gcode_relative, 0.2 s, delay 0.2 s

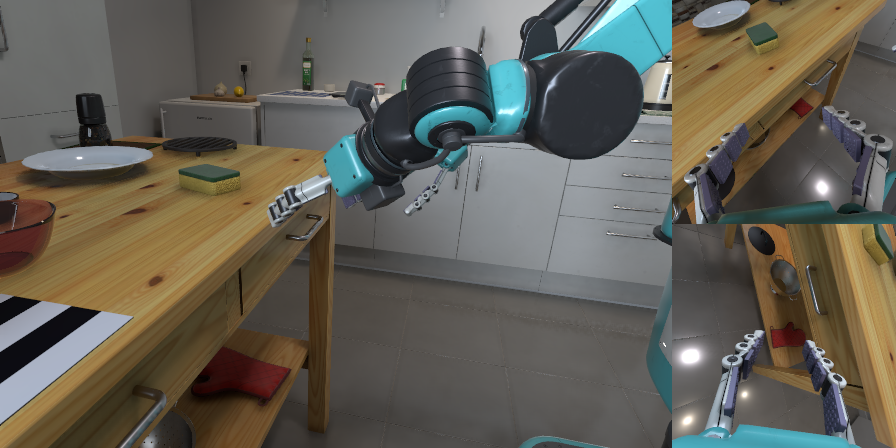R 597 -167 91, 58 40 -71, 80 -42 43, 60. L 676 180 166, 61 -51 -60, -61 -79 4, 105. Camera 516 706 348, 22 -91 -35, -97 -25 3

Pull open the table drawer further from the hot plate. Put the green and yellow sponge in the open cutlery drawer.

T1 G91 G1 X21.4 Y25.3 Z-3.3 A-8.0 B-4.6 C0.6 S47.1
T2 G91 G1 X37.1 Y-26.8 Z8.4 A0.3 B-0.1 C3.4 S103.0
